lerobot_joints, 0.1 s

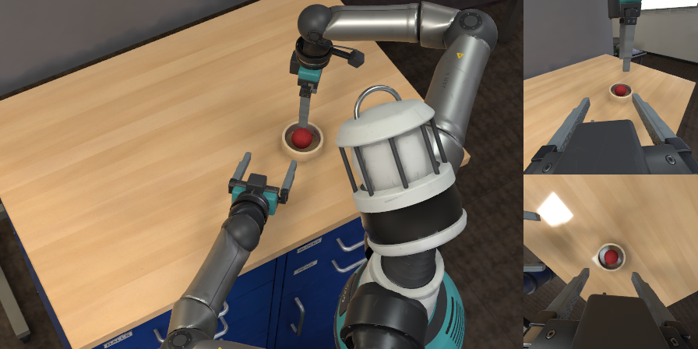R joints 49 107 -59 111 99 -79 5, 243 -460 139, -2 2 -100, 2 -100 -2, 80. L joints 70 2 -103 95 -148 12 -138, 283 -314 119, 0 -94 -35, -100 -3 8, 80. Torso joints 327. Camera 102 622 1521, 11 -54 -83, -96 -26 4
{"right_j1.pos": 48.6, "right_j2.pos": 106.9, "right_j3.pos": -59.0, "right_j4.pos": 110.8, "right_j5.pos": 98.5, "right_j6.pos": -78.8, "right_j7.pos": 5.0, "right_grip.pos": 100, "left_j1.pos": 69.6, "left_j2.pos": 2.1, "left_j3.pos": -103.0, "left_j4.pos": 95.0, "left_j5.pos": -147.7, "left_j6.pos": 11.9, "left_j7.pos": -137.6, "left_grip.pos": 100, "t1.pos": 326.8}

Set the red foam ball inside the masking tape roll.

{"done": true}
